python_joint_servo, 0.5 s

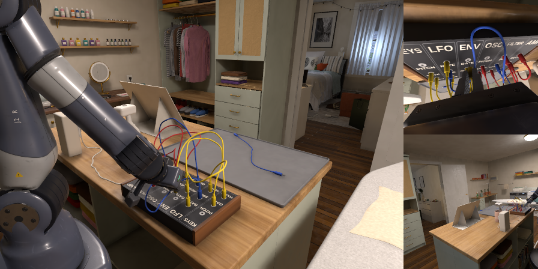R joints 35 9 133 74 35 -118, 374 -70 89, 63 24 -74, -35 94 0, 11. Torso joints 459. Base. Camera -20 -544 470, 69 64 -34, 68 -74 -1
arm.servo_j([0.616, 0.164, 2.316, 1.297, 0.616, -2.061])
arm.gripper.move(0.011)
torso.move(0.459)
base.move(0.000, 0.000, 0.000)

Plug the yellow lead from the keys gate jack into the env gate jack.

arm.servo_j([0.625, 0.206, 2.326, 1.373, 0.615, -2.157])
arm.gripper.move(0.000)
